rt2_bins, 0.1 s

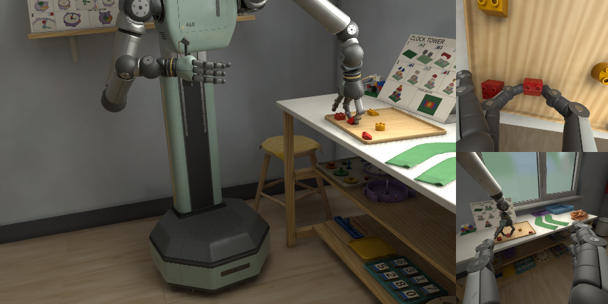R 490 -96 1020, 54 84 -7, 84 -54 -2, 126, tips 0 -75 145, 23 74 147, 0 74 147, -23 74 147. L 542 383 786, -7 12 -99, 98 -17 -9, 25, tips 0 23 144, 23 -97 134, 0 -19 145, -23 -98 133. Base. Camera 1791 -694 1253, -86 39 -34, 44 90 -7

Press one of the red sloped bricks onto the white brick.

0 128 128 128 128 128 128 0 128 128 128 128 128 128 128 128 128 128 128 128 127 128 132 128 128 128 235 128 128 128 128 129 129 128 128 128 128 129 129 128 128 128
